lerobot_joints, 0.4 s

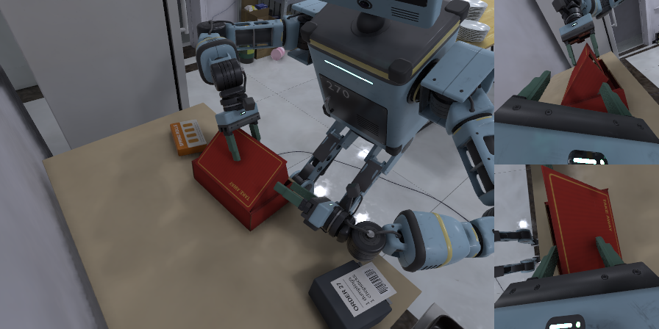R joints 118 33 -83 102 -82 67 -28, 513 -28 140, 3 50 -86, 99 7 8, 71. L joints 83 58 -69 101 -9 41 36, 517 138 141, 15 -99 3, -76 -14 -63, 94. Torso joints 351. Base. Camera 906 440 684, -46 -55 -70, -79 62 3
{"right_j1.pos": 118.3, "right_j2.pos": 32.9, "right_j3.pos": -83.5, "right_j4.pos": 102.2, "right_j5.pos": -82.0, "right_j6.pos": 66.6, "right_j7.pos": -27.8, "right_grip.pos": 64, "left_j1.pos": 83.3, "left_j2.pos": 58.2, "left_j3.pos": -69.4, "left_j4.pos": 101.1, "left_j5.pos": -8.8, "left_j6.pos": 41.4, "left_j7.pos": 36.2, "left_grip.pos": 86, "t1.pos": 350.9, "forward.pos": 0.0, "left.pos": 0.0, "turn_left.pos": 0.0}

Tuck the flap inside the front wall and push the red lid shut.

{"right_j1.pos": 116.4, "right_j2.pos": 37.0, "right_j3.pos": -87.2, "right_j4.pos": 114.0, "right_j5.pos": -99.4, "right_j6.pos": 58.4, "right_j7.pos": -20.3, "right_grip.pos": 63, "left_j1.pos": 83.2, "left_j2.pos": 58.1, "left_j3.pos": -69.4, "left_j4.pos": 101.1, "left_j5.pos": -8.8, "left_j6.pos": 41.4, "left_j7.pos": 36.1, "left_grip.pos": 86, "t1.pos": 351.5, "forward.pos": 0.1, "left.pos": -0.2, "turn_left.pos": 0.0}
